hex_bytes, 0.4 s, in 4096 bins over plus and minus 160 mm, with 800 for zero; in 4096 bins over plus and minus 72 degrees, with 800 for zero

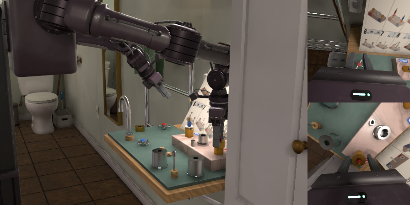R 210 423 1218, 0 100 0, 34 0 94, 53. L 50 359 1641, 59 77 23, 40 -3 -91, 25. Base. Camera 522, 0 23 97, 100 1 0

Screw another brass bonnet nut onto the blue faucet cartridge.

7FE8095CA7FE7FD3E18444B97B682786B64A5C5916800800800
